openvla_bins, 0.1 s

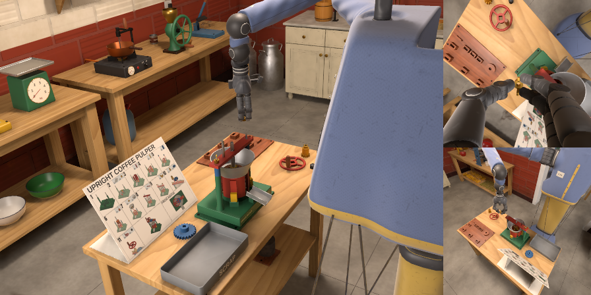R 87 -129 1812, 8 86 51, 12 50 -86, 7, tips 0 -16 176, 15 14 178, -15 14 177. Base. Camera 1057, -6 -88 -47

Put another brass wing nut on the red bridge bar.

129 136 117 129 136 131 0 128 128 128 128 128 128 128 128 128 128 128 128
